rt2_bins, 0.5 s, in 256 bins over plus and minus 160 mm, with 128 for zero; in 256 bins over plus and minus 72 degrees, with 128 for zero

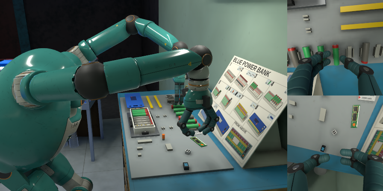R 615 -293 100, 2 -2 -100, 87 49 1, 22, tips 0 -21 130, 12 19 131, -12 19 131. L 578 142 53, -2 -2 -100, -7 100 -2, 22, tips 0 20 146, 12 -19 147, -12 -19 147. Base. Camera 512 -1047 481, -7 94 -32, 100 7 -2

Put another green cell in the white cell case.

0 128 128 128 128 128 128 209 128 128 128 128 128 128 128 128 128 129 129 127 130 129 139 211 128 128 128 128 128 128 128 128 128 128 128 128
